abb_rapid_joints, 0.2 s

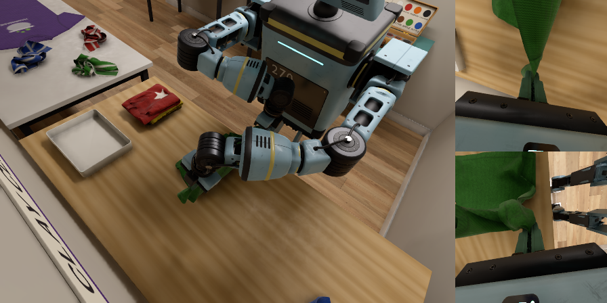R joints 105 4 -100 120 -92 90 21, 256 8 184, 1 -15 -99, -100 -9 1, 4. L joints 99 10 -89 61 90 -73 -129, 592 5 186, 8 -24 -97, 1 97 -24, 2. Torso joints 483. Base. Camera 846 301 844, -51 -37 -78, -68 73 10
T_ROB_R: MoveAbsJ [105.2,3.6,-99.9,120.3,-91.8,89.8,21.3], vmax, fine, tool0;
T_ROB_R: g_MoveTo 3.8;
T_ROB_L: MoveAbsJ [99.1,9.7,-89.0,61.3,89.9,-73.1,-129.0], vmax, fine, tool0;
T_ROB_L: g_MoveTo 2.4;
Set_torso [483.1];
Set_base [0.0,0.0,0.0];

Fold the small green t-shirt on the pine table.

T_ROB_R: MoveAbsJ [103.3,1.0,-101.1,117.0,-93.5,88.7,21.4], vmax, fine, tool0;
T_ROB_R: g_MoveTo 0.9;
T_ROB_L: MoveAbsJ [97.0,12.1,-88.3,61.8,90.3,-72.0,-131.6], vmax, fine, tool0;
T_ROB_L: g_MoveTo 0.0;
Set_base [0.1,-0.1,0.0];
